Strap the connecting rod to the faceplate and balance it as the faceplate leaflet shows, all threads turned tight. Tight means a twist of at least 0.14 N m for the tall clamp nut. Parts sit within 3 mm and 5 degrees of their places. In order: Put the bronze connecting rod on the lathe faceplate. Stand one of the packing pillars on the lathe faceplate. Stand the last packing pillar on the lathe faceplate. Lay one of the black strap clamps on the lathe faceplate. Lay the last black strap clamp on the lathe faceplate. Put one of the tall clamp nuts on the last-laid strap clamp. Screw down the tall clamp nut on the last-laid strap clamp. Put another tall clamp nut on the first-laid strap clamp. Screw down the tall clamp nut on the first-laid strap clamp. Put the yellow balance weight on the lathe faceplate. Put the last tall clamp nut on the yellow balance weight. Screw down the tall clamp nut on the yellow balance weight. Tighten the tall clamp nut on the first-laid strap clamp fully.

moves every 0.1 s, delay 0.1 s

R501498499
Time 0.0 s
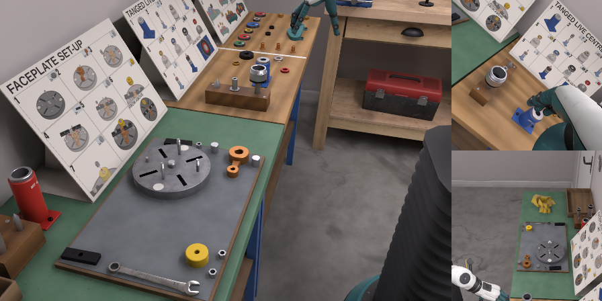C536 R566602539500600500402500519096t515488623i521606624m504606625r487607622l472604602e669536545

R501496498
R501491498e502496501
R501484498e502487499
R501477499e501478498
R501473498e500471495
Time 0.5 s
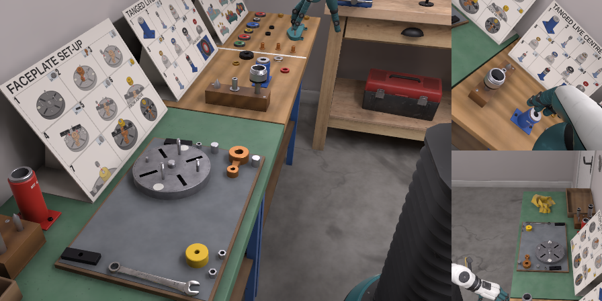C536 R566598539500600500402500518096t515488623i521606624m504606625r487607622l472604602e669533544

R501468498500500501500e500466492
R500471498e500469494
R500474499e499472496
R500477499e498474497
R500477500e499474498
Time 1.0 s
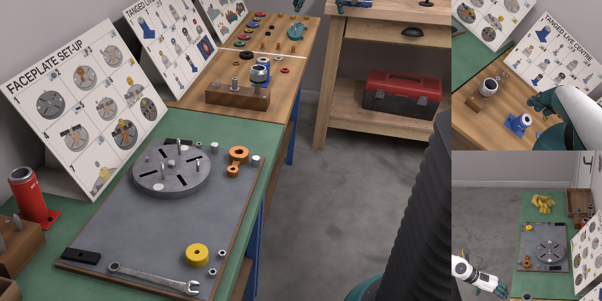C536 R566585539499600500402499518096t515488623i521606624m504606625r487607622l472604602e669515539

R500476499e499474498
R500475498e499473497
R500476498e499474498
R500476498e499475498
R500478499e499477500
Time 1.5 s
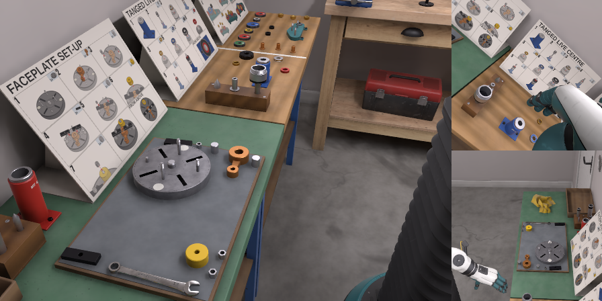C536 R566575539499600500402499518096t515488623i521606624m504606625r487607622l472604602e668503537

R500477499e499477499
R500477499e499477499
R500477499500500500500e499477499
R500479499e498478501
R500479499e498478501
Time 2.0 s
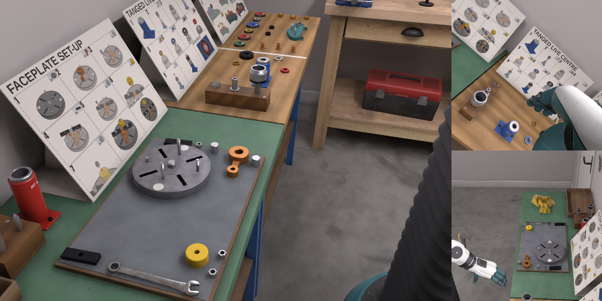C536 R566564539499600500402500518096t515488623i521606624m504606625r487607622l472604602e668491535

R500478499e499479501
R500479499e499479501
R500482498e499482504
R499487498501500500500e499487508
hold
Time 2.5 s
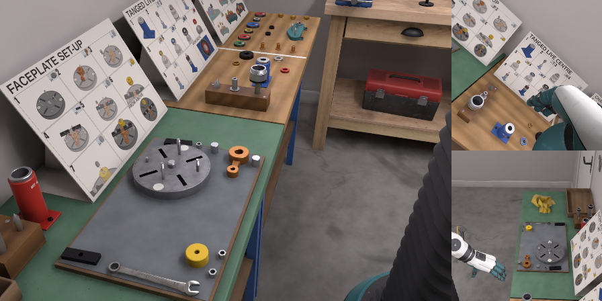C536 R566555539500600500402500518096t515488623i521606624m504606625r487607622l472604602e667479535

R500498499
hold
hold
R500496498500500500500
R500497498
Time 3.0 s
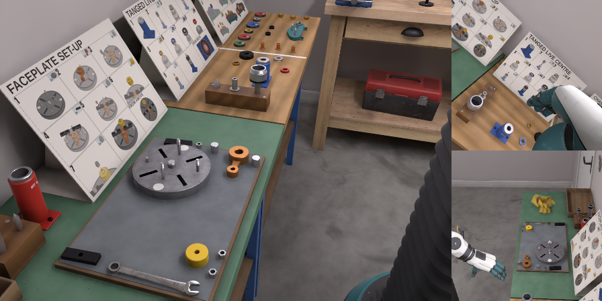C536 R566555539500600500402500518096t515488623i521606624m504606625r487607622l472604602e666479536

B501502501
B504508504
B508516509
B513525514
B517534519
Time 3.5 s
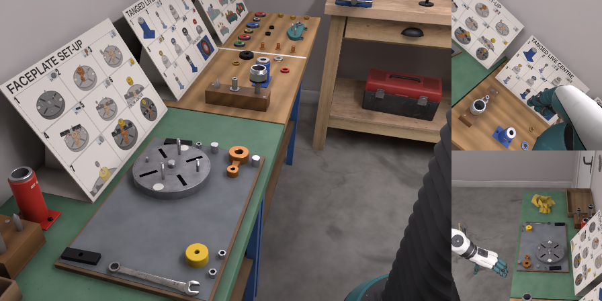C536 R560555532499600500401500516096t515488623i521606624m504606625r487607622l472604602e660478530

B521542523
B524548527
B527554530
B529560533
B530563535
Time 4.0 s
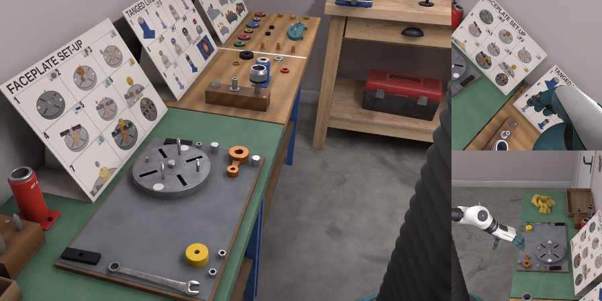C536 R534555498500600500400500506096t515488623i521606624m504606625r487607622l472604602e634478506

B531565537
B532565537
B532566537
B531564535
B530562534
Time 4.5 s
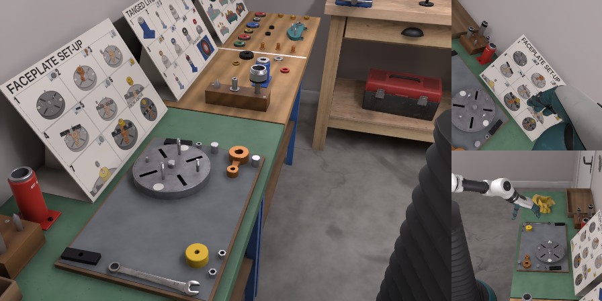C536 R507555454500600500400500495096t515488623i521606624m504606625r487607622l472604602e609478478

B528556532
B525551529
B522545525
B518538521
B515529517
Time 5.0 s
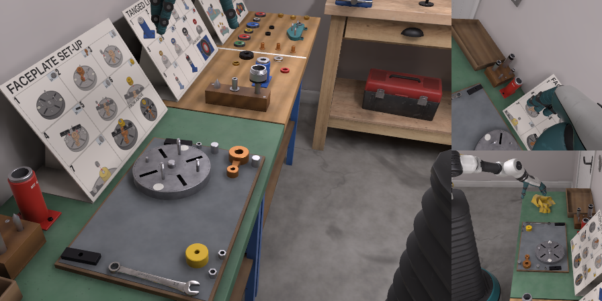C536 R488555410500600500401500484096t515488623i521606624m504606625r487607622l472604602e584479443

B511520512
B506512507
hold
hold
hold
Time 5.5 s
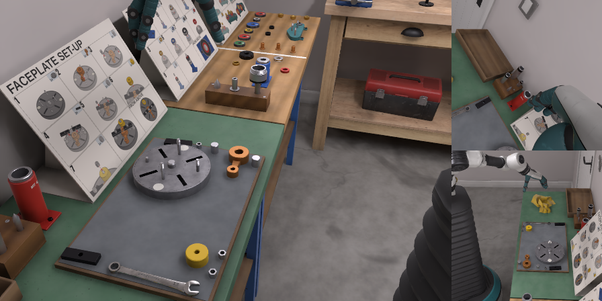C536 R485555402500600500402500481096t515488623i521606624m504606625r487607622l472604602e580479436

hold
hold
hold
hold
hold
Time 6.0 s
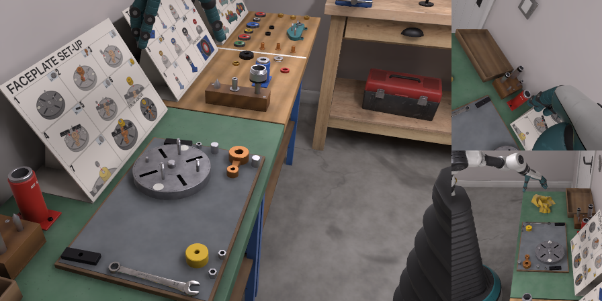C536 R485555401500600500402500481096t515488623i521606624m504606625r487607622l472604602e580478435

hold
hold
hold
hold
Rr500499500
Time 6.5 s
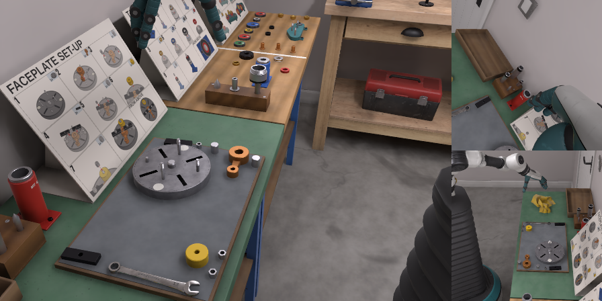C536 R485555402500600500402500481096t515488623i521606624m504606625r487607622l472604602e580479435

Ri501500500m501500500r500482501l500495503
Ri502500500r501452490l503467506
Ri502500500m502500500r502438461l507440489
Rr502456449l507443460
Rl502471455
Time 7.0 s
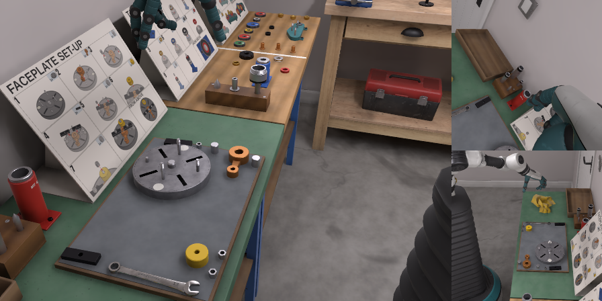C536 R485555402500600500402500481096t515488623i523605624m506606625r489547598l477555601e580479435

Rr501498481l500495470
Rl501501489
Rr500500495l501500496
R500499500l501500498
R500498503501499500500
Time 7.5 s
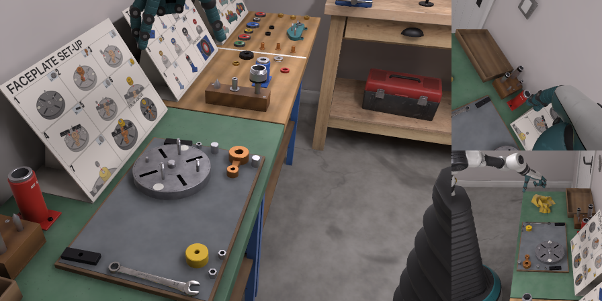C536 R485555402500600500402500481096t515488623i523606624m506606625r490540566l479539560e580479435

R499497507502499501500
R498496512503498501500
R497496517505497501500
R496495523506496501500
R496495527507496501500
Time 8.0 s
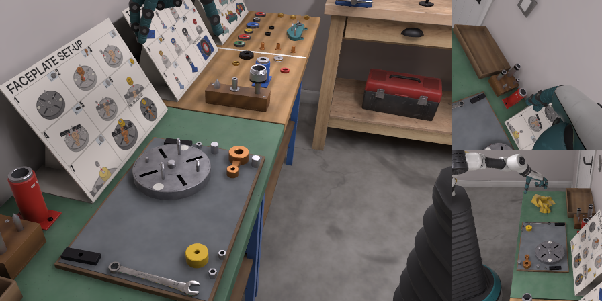C536 R484554407499600505402500478096t515488623i523606624m506606625r490540566l479539560e580481438

R496496532507495500500
R498499536508494499500
R499501540509493499500
R501503543510492498500
R503506545510491497500
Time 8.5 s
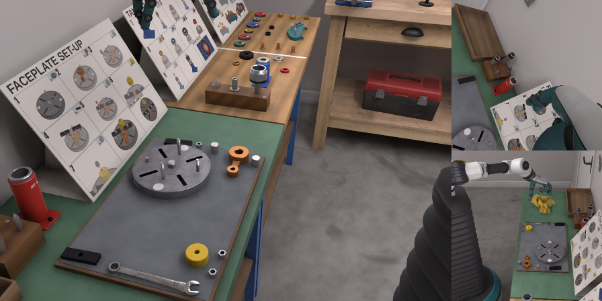C536 R482554425498599517405503469096t515488623i523606624m506606625r490540566l479539560e582490447

R506510546509490495500
R508515546508489494500
R510519545507487493500
R513524542506485492500
R515529539505483491500
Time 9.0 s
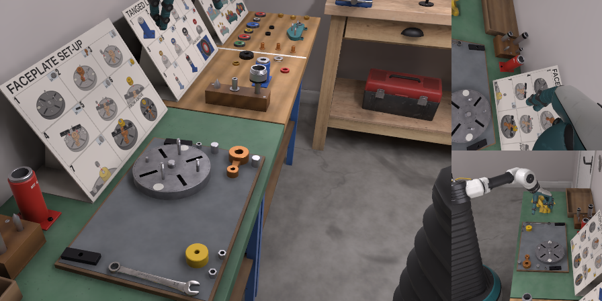C536 R486562450503595530415518451096t515488623i523606624m506606625r490540566l479539560e584512459

R517533535504482490500
R518536531502480490500
R520540525500479490500
R520542519498477491500
R520544513496476491500e496543502
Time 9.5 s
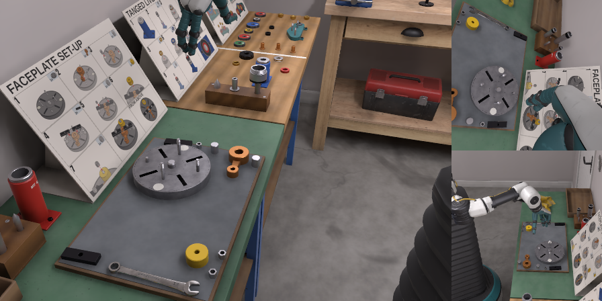C536 R494578464507594533435529429096t515488623i523606624m506606625r490540566l479539560e583529463

R520543508494476492500
R519543502492475493500
R518541497492476495500
R517540493491476496500
R516536490490477497500
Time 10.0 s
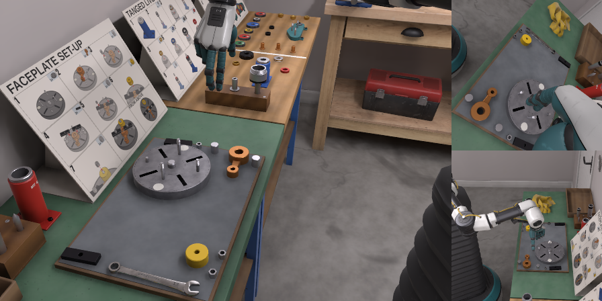C536 R502601466505597523475524406096t515488623i523606624m506606625r490540566l479539560e580551462

R513533487489478498500
R512529486490481499500
R510525486490483500500
R509521486491485500500
R508517487492488501500
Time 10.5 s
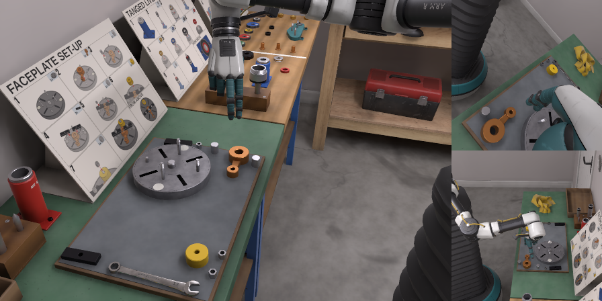C536 R507615460501600508504508400096t515488623i523606624m506606625r490540566l479539560e578562458

R506513489494491501500
R505508492496493500500
R503504495497496500500
R502501497
hold
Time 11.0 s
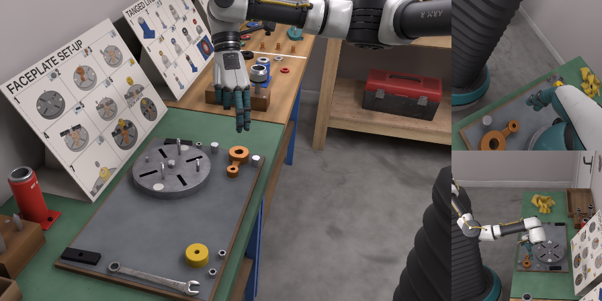C536 R509620456500600500517500401096t515488623i523606624m506606625r490540566l479539560e576568455

hold
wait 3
R502496498
hold
hold
R501498498
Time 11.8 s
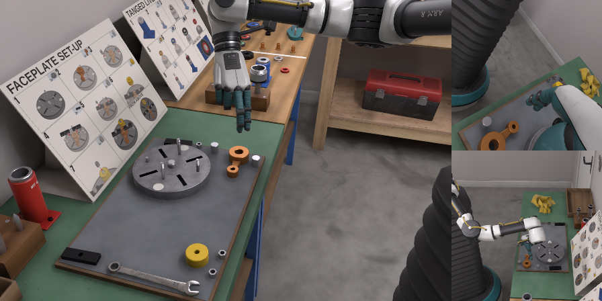C536 R509620456500600500517500401096t515488623i523606624m506606625r490540566l479539560e577567456

hold
hold
R502505497t500506501i500490501m500493500
R503512495t500512501i500485501m500488500
R503520494500499500500t500513501i501486500m500488500
R502523495t500513500i501489500m500488500
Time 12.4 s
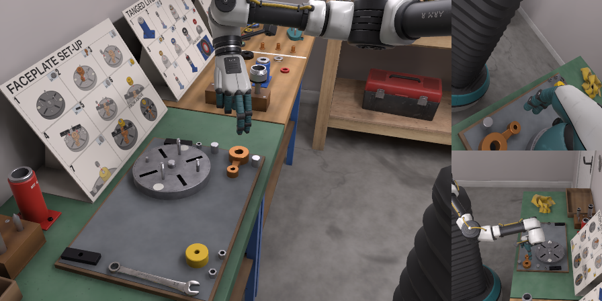C536 R509623455500600500517500401084t515497624i523593625m506597625r490540566l479539560e577568456

R501523496t500511500i500495500m500488500
R501518498t500506500i500495500m500495500
R501510499t500504500m500495500
R501503499t500508500i500495500l500500499
R501499499t500501500i500499500m500499500l500500499
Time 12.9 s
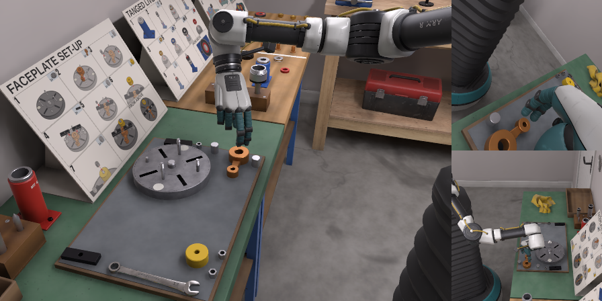C536 R509632454500600500517500402061t515509624i524584625m506585625r490540566l479539560e576575452

Rt500499500m500499500l501500500
Rt500498500l500500501
R501502499t500499500
R502509499
R502516499
R502521498
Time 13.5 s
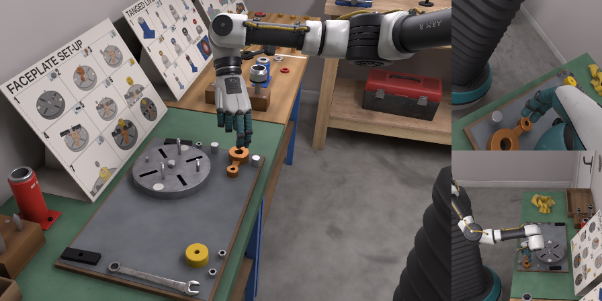C536 R510636454500600500517500402058t515510624i524583625m506584625r490540566l478539560e575577451

R502522498501501500500
R502522498
R502517499
R501513499
R501507499
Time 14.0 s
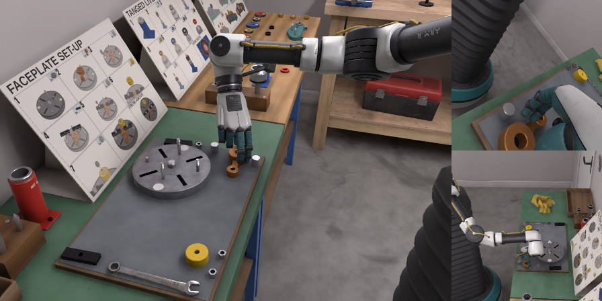C536 R510646454500600500516500401058t515510624i524583625m506584625r490540566l478539560e574582447

hold
R501501499
Rm500501501
Rm500502501
R501499500
R501493500
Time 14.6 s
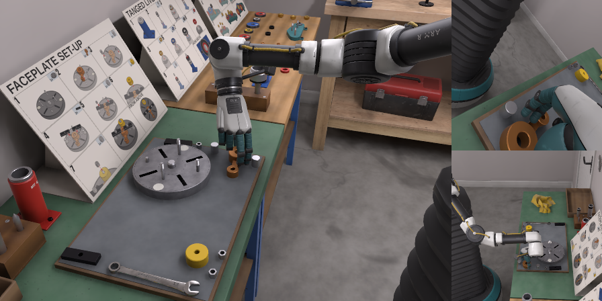C536 R510646454500600500517500401058t515510624i524583625m506583625r490540566l478539560e573583446

R501486500
R500476499
R501470498
R501469499m500499500
R501473499
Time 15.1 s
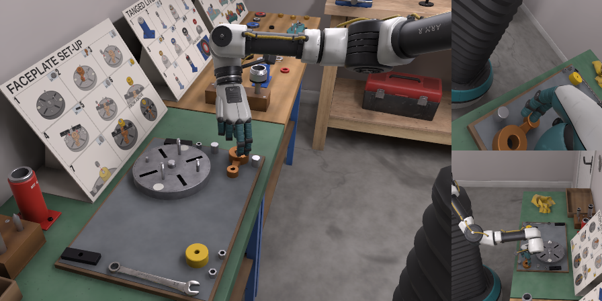C536 R510636454500600501517501401059t515510624i524583625m506584626r490540566l478539560e576577451

R501478499
R501483499
R501489499
hold
hold
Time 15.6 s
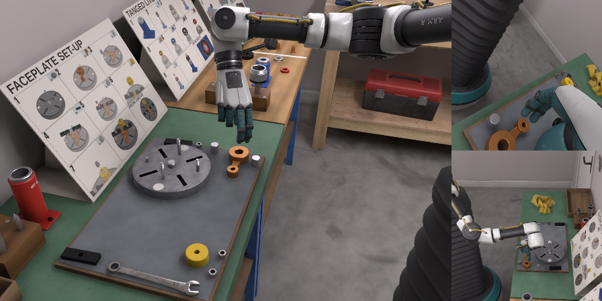C536 R510630454500600501517500401058t515510624i524583625m506583626r490540566l478539560e577573454

hold
R501503499
R501506499499499500500
R501506499
hold
hold
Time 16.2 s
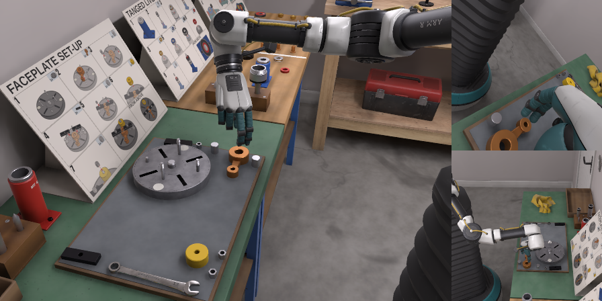C536 R510632454500600499517499402058t515510624i524583625m506583626r490540566l478539560e576575453

hold
R501505498
R501512498501500500500
R501520498
R501522499
R501522499
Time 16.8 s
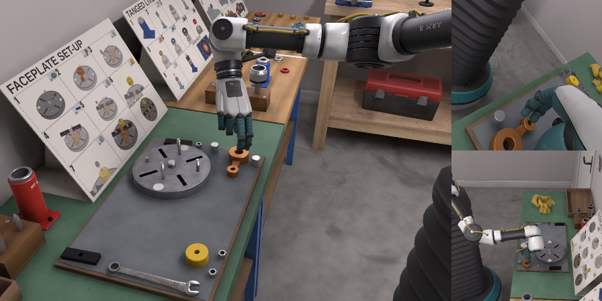C536 R510638454500600500517500402058t515510624i524583625m506583626r490540566l478539560e575579450

R501520498
R501515498
R501510499
R501504499
hold
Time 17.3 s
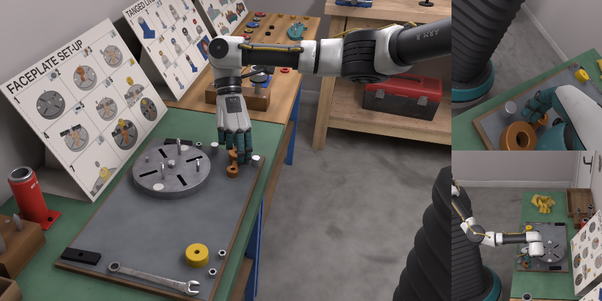C536 R510646454500600500518500402058t515510624i524583625m506583625r490540566l478539560e573583446

hold
hold
R501501499t500505500i500495500m500495500
hold
Rt500505500i500495500
Rt500499500i500495500m500495501
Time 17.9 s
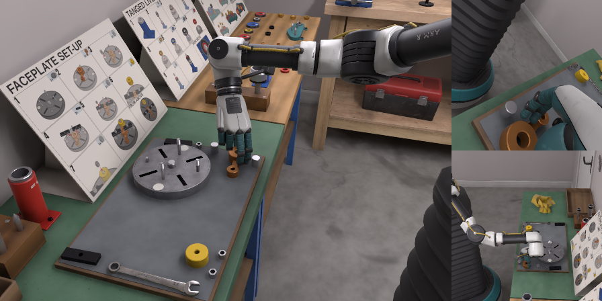C536 R510646454500600499518499402053t515513624i524579625m506582625r490540566l478539560e573583446

Rt500499500i500495500
Ri500495500
Ri500495500m500495500
Ri500495500
Ri500501500m500495500
Ri500501500m500496501
Rm500496501
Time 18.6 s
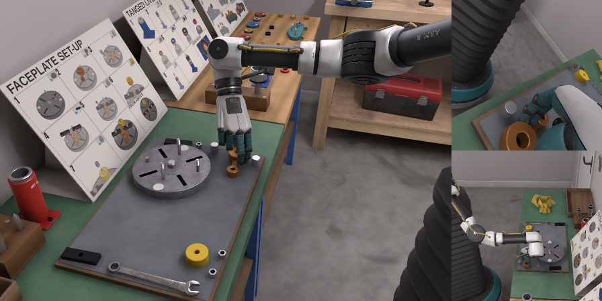C536 R510646454500600499518499402049t515511624i524574626m506577625r490540566l478539560e573583446

Rm500496501
Rm500495500
Rm500495500
Rm500495500
Rt500508499i499496499m500498499l501500499
Rt501522497i499489498m500492498r500500498l501500497
Rt503535492i498483496m500486495r500500497
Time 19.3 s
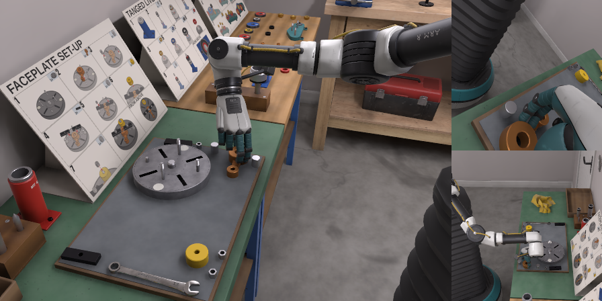C536 R510646454500600500518500402044t515514624i524573625m506573624r490540565l479539559e573583446

R501496499t503537490i498481495m499484495r500500497l501500497
R501487499t504537490i497479495m499482495r500500497l501500497
R499476499501506500500t504537489r500500497
R495463498501515501500m500482494r500500497l500500498
R491460494500523501500i498479494r500501497l500500498
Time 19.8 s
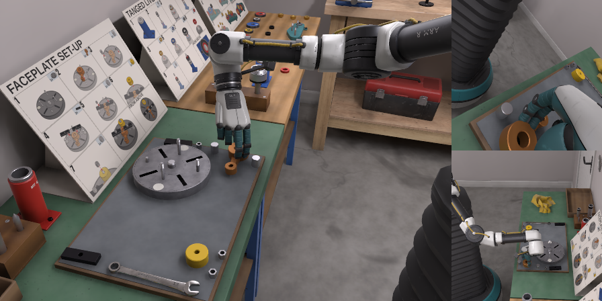C536 R509642454500600501513500401042t515515624i524572626m505572625r490540561l479539555e574581448

R486460492500527501500
R482467490499529500500r500501498l500501498
R477474490499530500500
R475482489499530501500r500501498
R474488489500530501500
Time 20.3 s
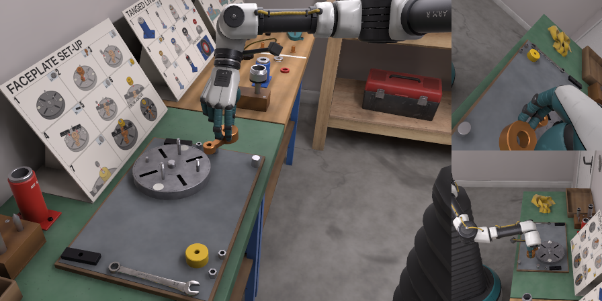C536 R501628451501600500469501405042t515516624i525572626m505572625r490541558l479540552e582567458

R474492488500530501500r500501499l500501499
R473495488500531501500
R473497488500531501500
R473498489500530501500r499501499l500501499
R472500488500530501500
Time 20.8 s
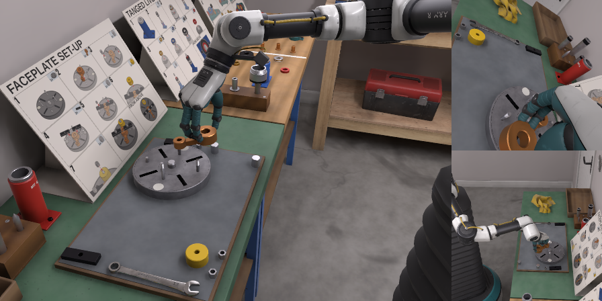C536 R489626446501600500428501431042t515516624i525572626m505572625r490542557l478541551e583567459

R471502488500530501500
R470505488501529501500
R470508488501528502500
R474511488501524501500
R480512490501519501500
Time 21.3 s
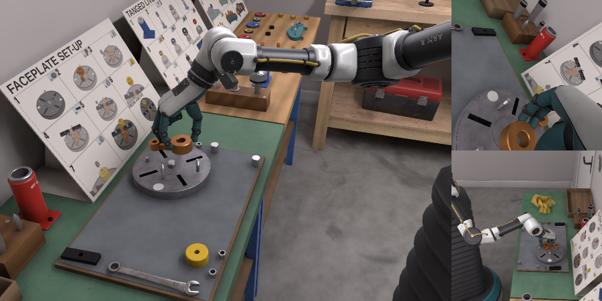C536 R474630441500600500403500475042t515516624i525572626m505572625r490543556l478542551e577589443

R488508493501512501500
R495503497
hold
hold
R501497499
